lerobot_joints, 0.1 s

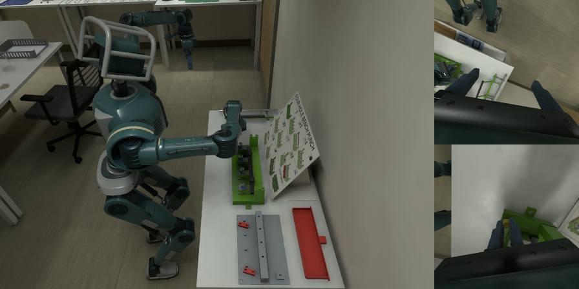R joints 88 8 -100 82 -90 80 -33, 456 28 53, 0 0 -100, 95 31 0, 13. L joints 3 123 27 115 133 -99 36, 304 321 356, 0 0 -100, 0 100 0, 110. Torso joints 332. Base. Camera 217 -1004 1007, 11 73 -67, 98 -19 -4
{"right_j1.pos": 88.4, "right_j2.pos": 7.8, "right_j3.pos": -99.9, "right_j4.pos": 82.4, "right_j5.pos": -90.0, "right_j6.pos": 79.7, "right_j7.pos": -33.4, "right_grip.pos": 12, "left_j1.pos": 3.2, "left_j2.pos": 123.4, "left_j3.pos": 26.9, "left_j4.pos": 115.4, "left_j5.pos": 133.4, "left_j6.pos": -98.6, "left_j7.pos": 36.2, "left_grip.pos": 100, "t1.pos": 331.5, "forward.pos": 0.0, "left.pos": 0.0, "turn_left.pos": 0.0}

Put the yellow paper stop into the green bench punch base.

{"right_j1.pos": 88.1, "right_j2.pos": 7.8, "right_j3.pos": -100.2, "right_j4.pos": 82.3, "right_j5.pos": -90.3, "right_j6.pos": 79.4, "right_j7.pos": -33.4, "right_grip.pos": 8, "left_j1.pos": 3.2, "left_j2.pos": 123.4, "left_j3.pos": 26.9, "left_j4.pos": 115.4, "left_j5.pos": 133.4, "left_j6.pos": -98.6, "left_j7.pos": 36.2, "left_grip.pos": 100, "t1.pos": 331.5, "forward.pos": -0.1, "left.pos": -0.2, "turn_left.pos": 0.0}
